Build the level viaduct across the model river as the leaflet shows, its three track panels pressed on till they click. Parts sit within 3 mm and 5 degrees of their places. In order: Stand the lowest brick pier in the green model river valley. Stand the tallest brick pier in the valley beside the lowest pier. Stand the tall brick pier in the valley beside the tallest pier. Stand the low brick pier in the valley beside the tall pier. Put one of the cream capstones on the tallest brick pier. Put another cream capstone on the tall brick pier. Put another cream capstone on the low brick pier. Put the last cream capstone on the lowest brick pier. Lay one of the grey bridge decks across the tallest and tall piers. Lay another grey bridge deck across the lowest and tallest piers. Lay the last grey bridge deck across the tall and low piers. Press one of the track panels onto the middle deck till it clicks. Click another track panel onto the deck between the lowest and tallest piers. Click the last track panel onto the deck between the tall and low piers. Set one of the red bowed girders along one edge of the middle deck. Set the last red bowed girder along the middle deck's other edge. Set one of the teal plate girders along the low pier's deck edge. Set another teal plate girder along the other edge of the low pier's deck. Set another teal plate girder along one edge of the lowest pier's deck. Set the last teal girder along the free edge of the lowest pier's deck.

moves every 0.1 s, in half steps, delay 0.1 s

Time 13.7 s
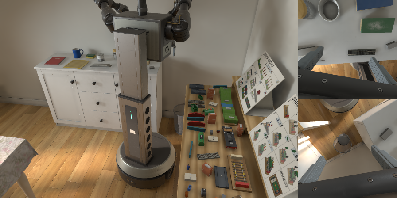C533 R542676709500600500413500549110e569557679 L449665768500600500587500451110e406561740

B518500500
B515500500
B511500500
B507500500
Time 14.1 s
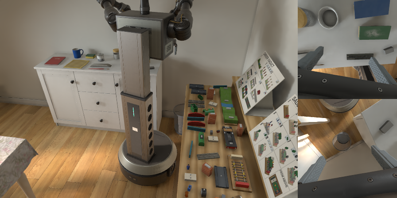C533 R545676714500600500413500549110e571557684 L452665774500600500587500451110e408561745

hold
B501500497
B500500490
B500500481
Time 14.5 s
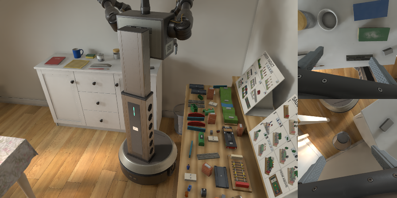C533 R547676715500600500413500550110e573557684 L454665775500600500587500450110e411561747

B500500472
L506500501 B500500464
R504500499 B500500456
L504498499 B500500449
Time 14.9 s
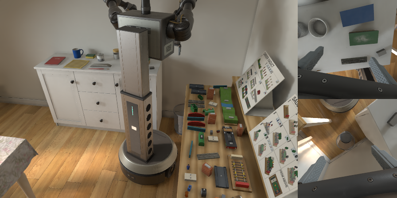C533 R555676710500600500418500557110e578557678 L469665778500600500582500443110e420561752

B500500441
R502500498 B500500435
B500500431
B500500427
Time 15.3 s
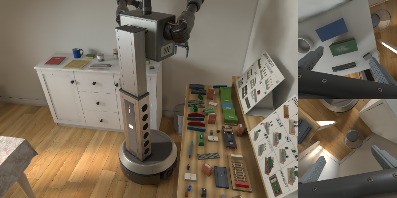C533 R571676696500600500430500571110e587557662 L499665779500600500570500429110e446561763

L502500498 B500500422
B500500421
L502498498 B500500420
B500500419
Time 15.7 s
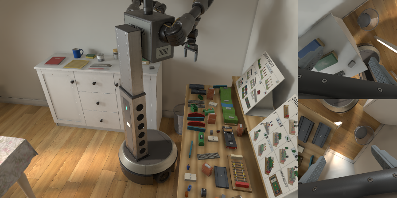C533 R588676675500600500448500586110e595557638 L537665772500600500551500414110e481561769

R500498498 B500500419
B500500421
B500500422
B500500427
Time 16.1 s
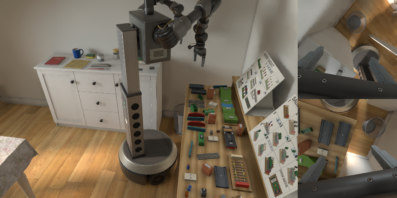C533 R600676646500600500474500596110e597557606 L578665753500600500526500404110e527561764

B500500430
B500500436
B500500442
L496500501 B500500449
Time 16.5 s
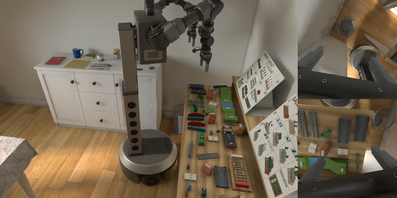C533 R604676625500600500491500600110e594557589 L601665735500600500509500400110e550561757

R498500502 L496500503 B500500456
B500500464
B500500473
B500500481
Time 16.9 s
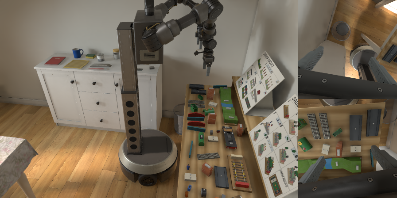C533 R604676611500600500504500600110e590557575 L614665721500600500496500400110e568561747

R500500502 L498500502 B500500490
hold
hold
R495502485500506500460e508506478 B500500500
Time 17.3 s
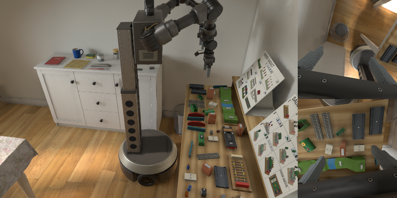C533 R604676609500600500506500600110e588557572 L617665718500600500494500400110e573561745

R492506463500514500460e518518449
R488512431500526500460e526530411
R483516408500534500460e525538386
R478518396500540500470e519542374
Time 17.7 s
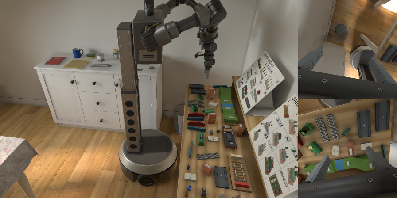C533 R602678599500600500520500598080e591560561 L617665718500600500494500400110e573561745

R478518392500542500500e510552363
R476518393500542500500e499550367
R476518395500542500500e486550374
R478518394500540500500e475552372
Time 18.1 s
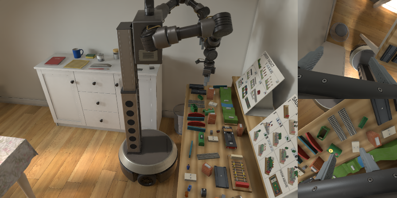C533 R597682573500600500552500585057e593573526 L617665718500600500494500400110e573561745

R478520392498540500500e466550376
R478520392498542500500e456536387
R478520392500542500500e444538387
R478516392500542500500e437532395
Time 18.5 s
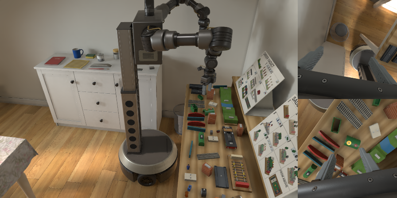C533 R592686550500600500576500566057e583582500 L617665718500600500494500400110e573562745

R478518392500542500500e427538397
R478520392498542500500e420536400
R478520392498542500500
R478518394500542500500
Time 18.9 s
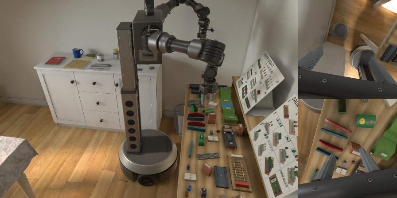C533 R587690527500600500592500539057e566589479 L617665718500600500494500400110e573561745

R478518394500542500500
R478518394500540500500e409524437
R478518392500540500500e411522445
R477520390500542500500
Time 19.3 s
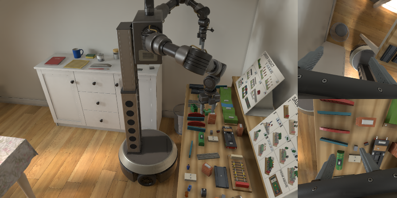C533 R582694504500600500600500509057e547593466 L617665718500600500494500400110e573561745

R478518392498542500500
R478518394498542500500
R478518394498542498500
R478518392500542500500
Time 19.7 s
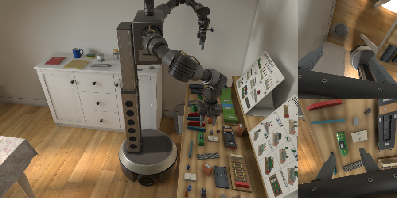C533 R578699481500600500597500478057e532596459 L617665718500600500494500400110e573561745

R480518392500542500500
R480518392500542500500
R478518394498542500500
R478518392498542498500
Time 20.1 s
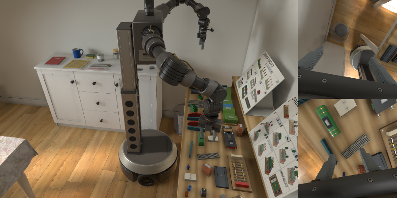C533 R573702458499600501586501449057e523598457 L617665718500600500494500400110e573561745

R478518394498540498500
R478518396500540500500e511504502
R482516402500538500500e521510504
R488512423498530498500e515514503
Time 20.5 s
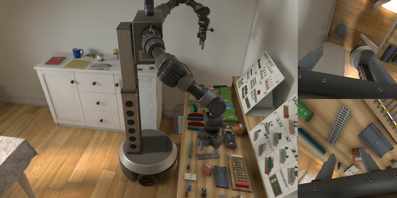C533 R569706438500600501569501428057e523599457 L617665718500600500494500400110e573561745

R490508453498518500500e505516505
R496502478498508500500
R497500495
R500500500
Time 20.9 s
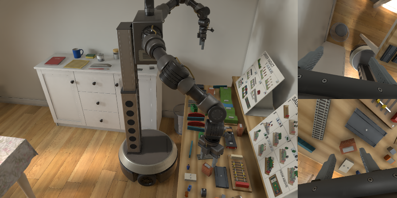C533 R567707429500600500560500420057e526602458 L617665718500600500494500400110e573561745

hold
R500502500
R502514500500494500500
R504530497500490500500
R502546498500492500500
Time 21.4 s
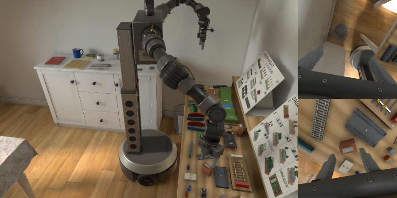C533 R567709429500600500562500421057e526602458 L617665718500600500494500400110e573561745

R500556500
R502548500
R500532500
R500514500
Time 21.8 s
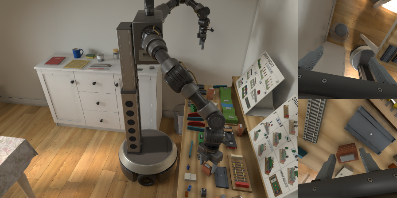C533 R568719429499600500564501424057e532609461 L617665718500600500494500400110e573561745

hold
hold
R500498500500498500460
R500500500500498500460
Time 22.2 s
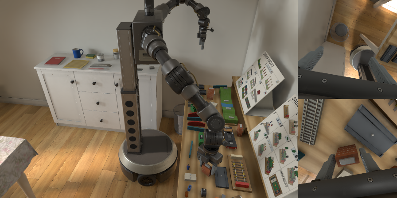C533 R568721429500600500564500423057e532610461 L617665718500600500494500400110e573561745

R500500500500500500460
R498500500500500500460
R500500500500500500490
R500500500500500500490
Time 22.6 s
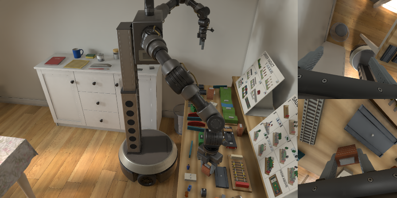C533 R568721429500600500565500424045e532610461 L617665718500600500494500400110e573561745

R500500500500500500490
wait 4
R500484500
R500462502
R505436513
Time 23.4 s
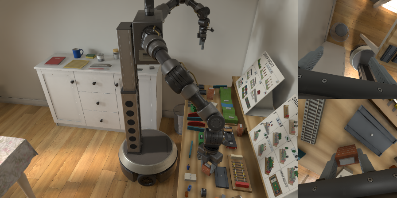C533 R568719429500600500565500424045e532609461 L617665718500600500494500400110e573561745

R510420531
R520434559
R532458585
R539476600
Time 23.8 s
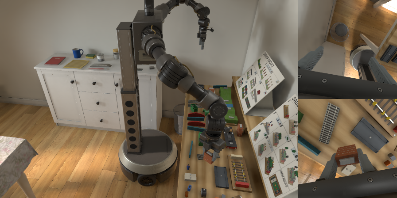C533 R571705437500600500565500424045e525601458 L617665718500600500494500400110e573561745

R542484604
R540488604e528494506
R540486602e539492510
R540486604e544494513
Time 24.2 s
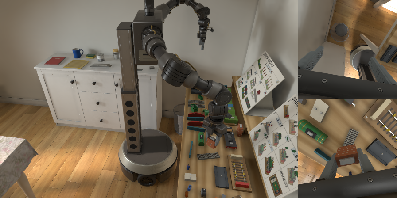C533 R581701462500600500565500424045e530598459 L617665718500600500494500400110e573561745

R540486604e550498516
R540486604e557498521
R540486602
R538488602
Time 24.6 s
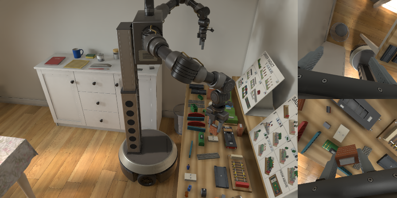C533 R588698481500600500565500424045e538598462 L617665718500600500494500400110e573561745

R537488601
R540484604
R540486604
R540488604e579496555
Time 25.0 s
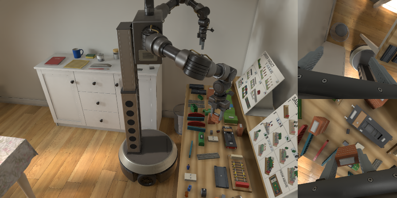C533 R598695506500600500565500424045e556599471 L617665718500600500494500400110e573561745

R542490604
R542494602
R540504602
R537520599
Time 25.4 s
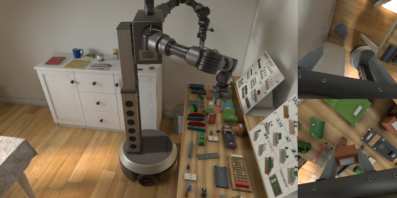C533 R606694528500600500565500424045e572599485 L617665718500600500494500400110e573561745

R536536597
R535548591
R532548583
R523538563
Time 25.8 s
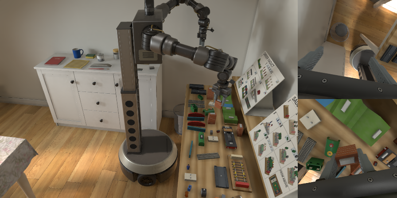C533 R613702545499600500565500424045e582605498 L617665718500600500494500400110e573561745

R514524540
R506510517
R501502504
hold
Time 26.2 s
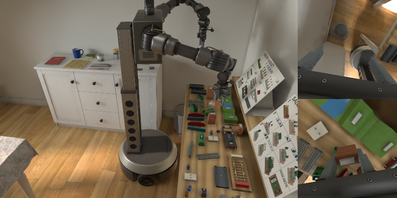C533 R616707553500600500565500424045e587609508 L617665718500600500494500400110e573561745

hold
B500500501
B500500511
B500500528
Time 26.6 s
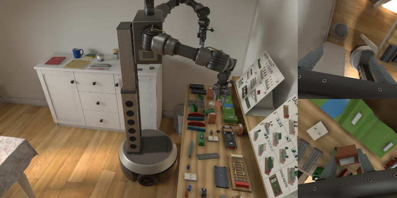C533 R617707554500600500566500425045e588609509 L616665719500600500495500400110e572561746

R501498504 L496500503 B500500541
R499498506 B500500542
B500500533
hold
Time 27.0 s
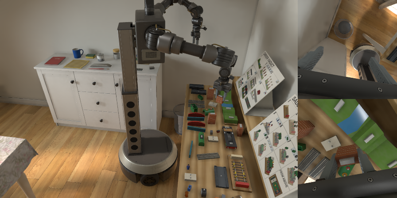C533 R622707569500600500573500432045e597609519 L604666732500600500505500400110e559561753

R500502492 L503496493
L504496491
hold
hold
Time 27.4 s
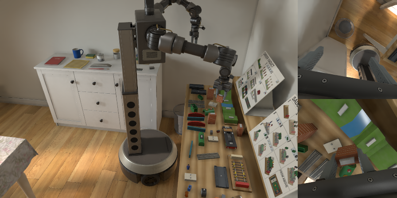C533 R623707569500600500574500433045e600609521 L603665733500600500506500400110e555561754

hold
hold
hold
hold
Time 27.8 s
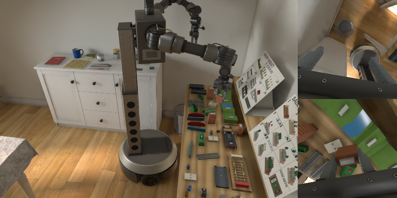C533 R623707570500600500574500433045e600609521 L603665734500600500506500400110e556561754

hold
R500498502
R505496515500494500500
R513494532500486500500
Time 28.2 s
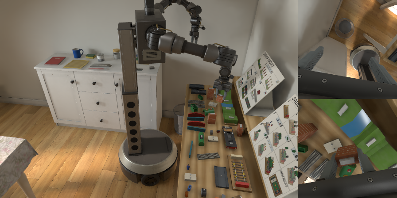C533 R623707570500600500574500433045e600609521 L603665733500600500506500400110e556561754

R524490556500476500500
R535488579500468500500
R542486591500462498500
R543484597500460498500
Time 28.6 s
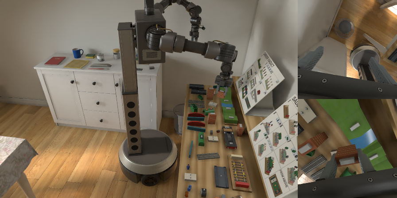C533 R629705583499600500586501449045e603608533 L603665733500600500506500400110e556561754

R542482593500462498500
R538484586500464500500
R530488565500472500500
R519490541502482498500
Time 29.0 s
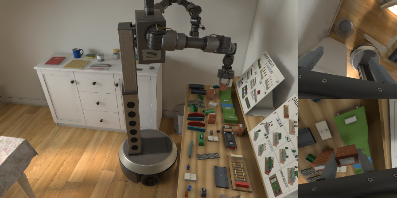C533 R637702602499600500597501474045e605606556 L603665733500600500506500400110e556561754

R510494518502490498500
R503498504
hold
hold
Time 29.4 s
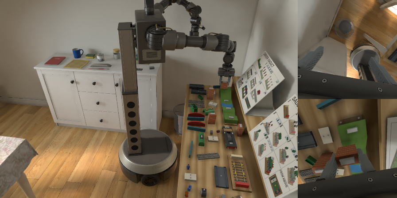C533 R639701606500600500598500481045e605605563 L603665733500600500506500400110e556561754

R508504509
R516508519
R527512533
R537514541
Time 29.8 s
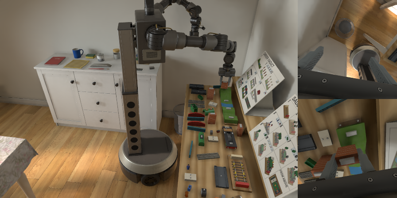C533 R642702608500600500598500480045e604606566 L603665733500600500506500400110e556561754

R532514536498500500500
R522510528
R511508514
R503514504
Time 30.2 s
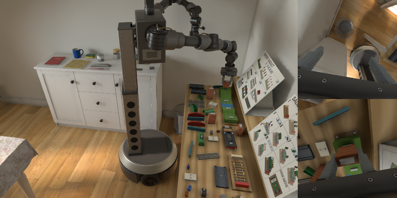C533 R648705616499600500598501480045e598612586 L603665734500600500506500400110e556561754

R502516498
R502516498
R500512500
R500510502
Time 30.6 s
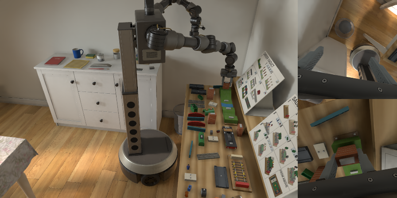C533 R648708615499600500598501480045e595616590 L603665733500600500506500400110e556561754

R500506500
R500504500502500500500
hold
hold
